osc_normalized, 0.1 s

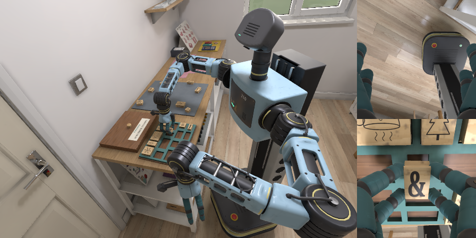R 437 -212 56, 0 0 -100, -54 -84 0, 25, tips 18 -20 130, 19 21 131, -19 20 131, -19 -21 131. L 431 287 181, 0 0 -100, 0 -100 0, 112, tips 19 66 131, 19 -66 131, -19 -66 131, -19 66 131. Base. Camera 464 582 777, -9 -77 -64, -97 22 -12

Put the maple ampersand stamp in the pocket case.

[-0.003, -0.003, -0.014, 0.000, 0.001, 0.014, 0.82, 0.000, 0.000, 0.000, 0.000, 0.000, 0.000, 0.000, 0.000, 0.000, 0.000, 0.000, 0.000, 0.000, 0.000, 0.000, 0.000, 0.000, 0.000, -1.00, 0.000, 0.000, 0.000, 0.000, 0.000, 0.000, 0.000, 0.000, 0.000, 0.000, 0.000, 0.000, 0.000, 0.000, 0.000]
